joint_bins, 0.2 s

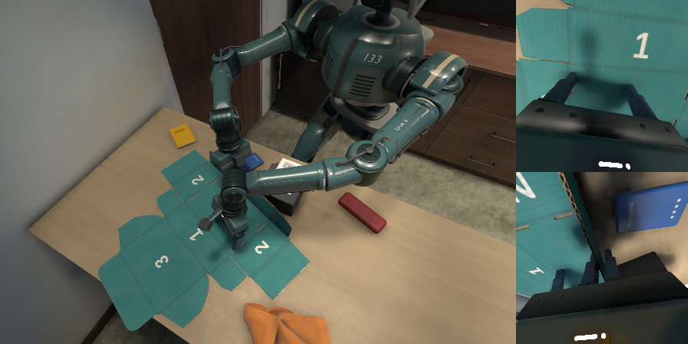R joints 77 21 -77 80 -98 83 145, 529 -34 45, 5 24 -97, -100 -2 -6, 12. L joints 83 6 -89 42 -101 74 32, 656 78 17, 21 -2 -98, -9 -100 0, 90. Torso joints 307. Base. Camera 779 377 734, -37 -46 -81, -77 64 -1

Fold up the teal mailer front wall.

130 124 134 107 138 129 110 35 125 128 127 129 127 126 129 208 128 128 128 128
